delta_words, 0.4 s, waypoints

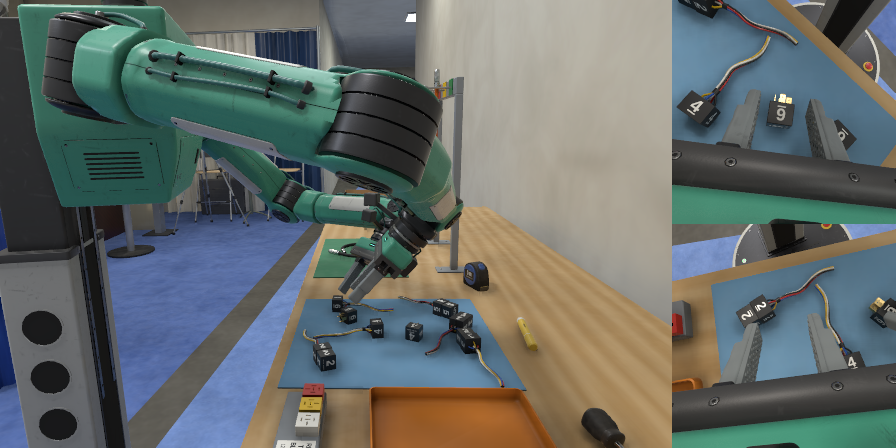R 32 293 784, -66 75 6, 10 0 100, 43. L 25 346 926, -59 71 -39, -55 0 84, 43. Base. Camera 415, -1 21 98, 100 2 0

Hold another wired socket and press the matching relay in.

R right 0 L right 1 down 5 away 2 tipaway 0 B500500500
